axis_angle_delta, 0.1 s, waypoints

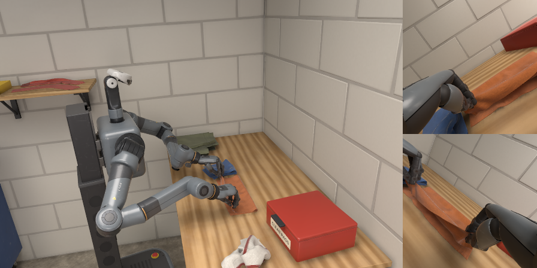R 433 -376 48, 32 14 -94, 94 5 33, 0, tips 13 42 123, 24 48 124, 6 52 126, -13 47 121. L 494 -133 50, 38 -23 -90, -88 22 -42, 0, tips 12 -44 123, 23 -44 122, 6 -55 127, -13 -48 121. Base. Camera -79 -1425 844, 33 87 -37, 92 -38 -6

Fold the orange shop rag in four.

right position: -0.5 0.3 -1.7; rotation: -0.39 0.91 0.11 3.8; gripper: 0.1; thumb: 1.0 3.7 -2.1; index: -0.2 -2.3 -1.2; middle: 0.0 -1.6 -0.9; ring: -0.1 0.1 0.0
left position: 1.4 -0.1 -1.8; rotation: 0.38 0.93 0.05 8.5; thumb: 1.1 -4.0 -2.3; index: -0.1 1.8 -1.1; middle: 0.0 1.8 -0.9; ring: 0.0 0.0 0.0
base: 0.0 0.0 0.0
